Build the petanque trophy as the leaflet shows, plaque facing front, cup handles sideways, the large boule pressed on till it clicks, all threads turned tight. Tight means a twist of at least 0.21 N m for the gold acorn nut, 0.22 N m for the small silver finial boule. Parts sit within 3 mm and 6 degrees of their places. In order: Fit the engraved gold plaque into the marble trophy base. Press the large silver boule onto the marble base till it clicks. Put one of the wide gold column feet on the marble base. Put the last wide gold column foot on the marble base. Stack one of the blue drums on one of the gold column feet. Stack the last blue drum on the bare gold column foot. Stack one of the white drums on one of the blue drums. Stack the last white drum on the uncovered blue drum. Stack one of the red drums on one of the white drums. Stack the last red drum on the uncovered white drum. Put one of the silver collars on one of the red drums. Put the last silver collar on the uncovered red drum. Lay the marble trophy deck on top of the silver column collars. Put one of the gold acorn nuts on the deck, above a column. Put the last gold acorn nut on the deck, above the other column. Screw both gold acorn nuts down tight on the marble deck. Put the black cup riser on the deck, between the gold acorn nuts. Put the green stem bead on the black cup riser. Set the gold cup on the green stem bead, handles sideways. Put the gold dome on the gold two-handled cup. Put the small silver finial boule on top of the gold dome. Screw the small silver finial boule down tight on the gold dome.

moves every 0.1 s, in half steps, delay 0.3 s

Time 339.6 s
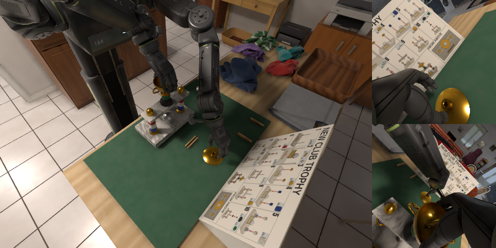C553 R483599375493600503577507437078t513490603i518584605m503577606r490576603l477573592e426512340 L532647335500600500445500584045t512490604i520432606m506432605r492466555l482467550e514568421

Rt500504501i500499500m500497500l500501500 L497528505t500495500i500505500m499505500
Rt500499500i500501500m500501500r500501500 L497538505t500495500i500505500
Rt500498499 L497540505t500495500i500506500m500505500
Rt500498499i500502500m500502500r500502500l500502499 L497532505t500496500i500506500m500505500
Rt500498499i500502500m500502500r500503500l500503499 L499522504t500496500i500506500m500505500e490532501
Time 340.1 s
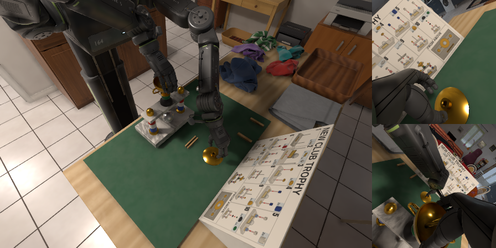C553 R483600375493600503577507437079t513490603i518585605m503578606r489576603l477574592e426512340 L532648335500600500445500584041t512488604i520434606m505434605r492466555l482467550e514569421

Rt500495497i500506498m500507500r500508500l500507497 L498512502t500496500i500506500m500505500
Rt500496498i500506498m500512499r500514498l499511495 Lt500496500i500506500m500505500
Rt500499499m500510498l499511494 Lt500496500i500506500m500505500
Rt500502501l499510494 Lt500496500i500506500m500505500
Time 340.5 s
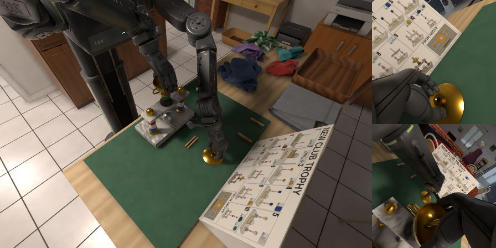C553 R483599375493600503577507437080t513488603i518588605m503580606r489578603l477576591e426512340 L532654335500600500445500584029t513483604i520442606m505441605r492466555l482467550e512574421

Ri500499500 Lt500495500i500507500m500505500
Lt500501500i500501499m500505500
Rl500502498 Lt500498500i499504499m500501500
Lt501492498i499505498m500502499
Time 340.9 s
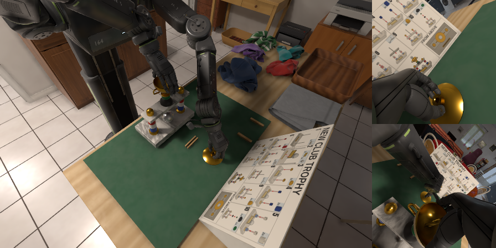C553 R483600375493600503577507437080t513485601i518593603m503592604r489592601l477586587e426512340 L532655335500600500445500584018t513479605i520448606m505447605r492466555l482467550e512575421

Lt501486496i499507498m500503498r500500497l500500498
Ri500502498 Lt501487497l501500498
R498496502i500502498 L499494504
R498478502i500502497 L495470507m500504498r500500498l501500498
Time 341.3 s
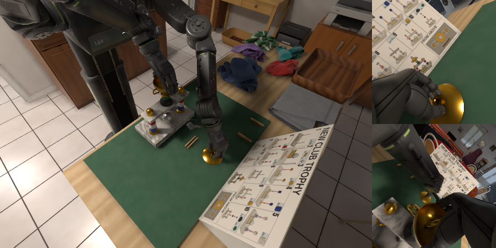C553 R483599375493600503577507437080t513487602i518590604m503592604r489592601l477587586e426512340 L532655335500600500445500584016t512479605i521450606m505449605r492466555l482467550e512575421

R498456500i500503497 L489438510r500500498
R491446493i500502498 L478402515
R481448482i500501500 L467376523t502488497i498507498r500500498l500500498e544412536
R460452461 L460360530t502487496m500505498r500500498e544406542
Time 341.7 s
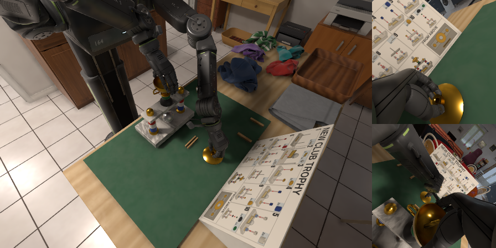C553 R483598375493600504577507437080t513487602i518591603m503592604r489592601l477587586e425512340 L532653335500600500445500583015t512477605i521450606m505449605r492466552l483467547e512575422

R441452438i500499501e399482460 L454354535t502486496i498509497r500500498l500500498e538400543
R424452418e370490450 L447354538500500502500r500499498e531404544
R412452405e351500446 L443354540m500506498l500499499e522406543
R405454400e337516448 L438358545l500499499e516410542
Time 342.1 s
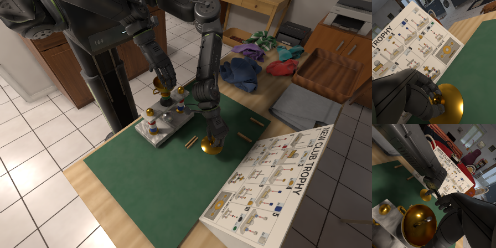C553 R480590371494600504577507437080t513487602i518592602m503592604r489592601l477587586e419508338 L527635338501600500445501583015t513477604i521450606m505449605r492466550l482467545e519563427

R401454399e330532456 L436360549e512414543
R403454399e329546466 L433364554r500499499l500499499e506416542
R407456402e339558476 L430368559e502420542
R421462416l499503498 L422376564e498424541
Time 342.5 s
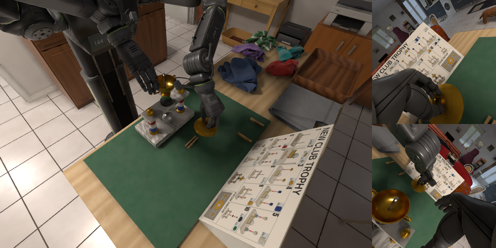C553 R467583357494600504577507437080t513487602i518592603m503592604r489592601l477587586e397507330 L519613344500600499445501583014t513477604i521450606m506449605r492465548l482466544e523548434

R436470434 L417382568e493426539
R458482460e438546493 L410392575e491430538
R479490479 L405406582e481420537
L398430589e473414534
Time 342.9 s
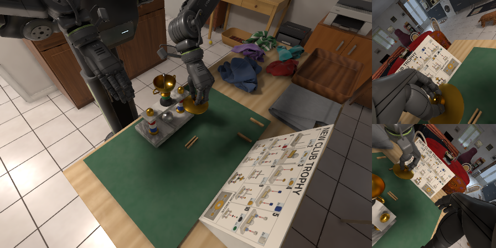C553 R453576342494600504577507437080t513487602i518592603m503592604r489592601l477588586e371515326 L508593353500600499445501583014t513477604i521450606m506449605r492464547l482465543e524536441

L396456592e462406528
R498498502 L409488582e468428517
L430512564e479458505
L458518542
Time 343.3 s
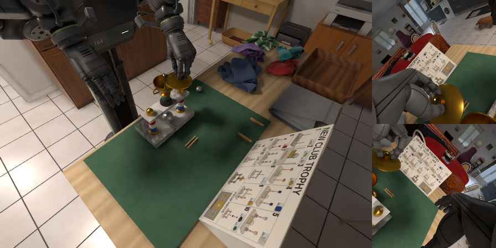C553 R449575337494600504577507437080t513487602i518592603m503592604r489592601l477588585e363521325 L494579364500600499445501583014t513477604i521450606m506449605r492464547l482465543e522524447

L479514523
hold
hold
hold
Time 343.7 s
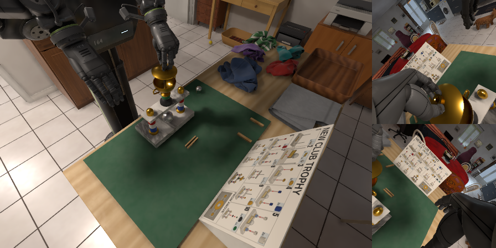C553 R449575337493600504577507437080t513487602i518592603m503592604r489592601l477589585e363521325 L483580374500600499445501583014t513477604i521450606m506449605r492464547l482465543e518515449

hold
hold
L498502502498500500500
L498508502496500501500
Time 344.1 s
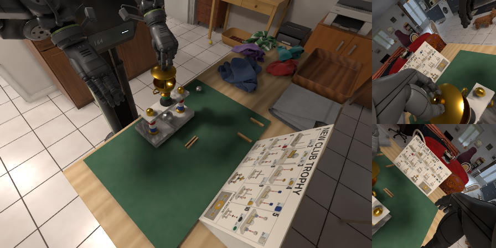C553 R449575337493600504577507437080t513487602i518592603m503592604r489592601l477589585e363521325 L482581374500600500445500583014t513477604i521450606m506449605r492464547l482465543e518515449

L498512502
L498514502
L500512502
L500512502
L501512504
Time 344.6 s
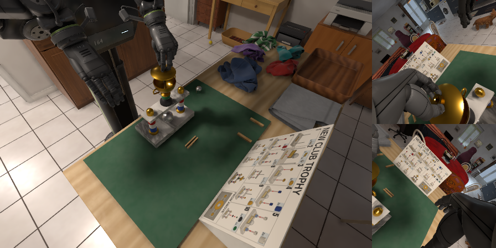C553 R449575337493600504577507437080t513487602i518592603m503592604r489592601l477589585e363521325 L482582374500600498445501583014t513477604i521450606m506449605r492464547l482465543e518515449

L499514504
L499514504
L498514502
L498514502
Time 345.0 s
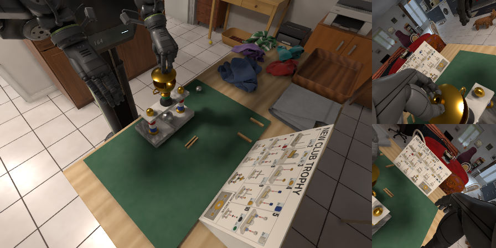C553 R449575337493600504577507437080t513487602i518592603m503592604r489592601l477589585e363521325 L482584374500600498445501583014t513477604i521450606m506449605r492464547l482465543e519516448

L498512502
L498512502t503486496m499506497
L498512502
L498514502
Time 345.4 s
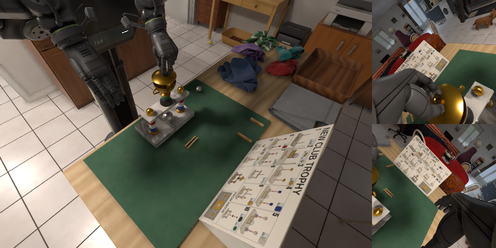C553 R449575337493600504577507437080t513487602i518592603m503592604r489592601l477589585e363521325 L482586374500600498445501583014t513477604i521450606m506449605r492464547l482465543e519518447

L498514502
L498514502
L498512502
L498508502
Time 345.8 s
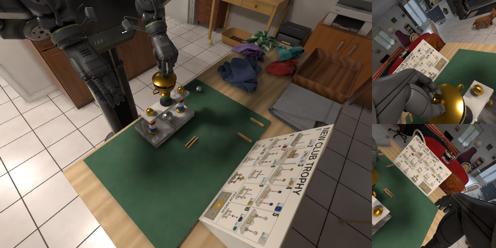C553 R449575337493600504577507437080t513487602i518592603m503592604r489592601l477589585e363521325 L482588374500600498445501583014t514477604i521450606m505450605r492464547l482465543e519519446

R498498502
hold
hold
L498500502t501489497i498506498m500504498
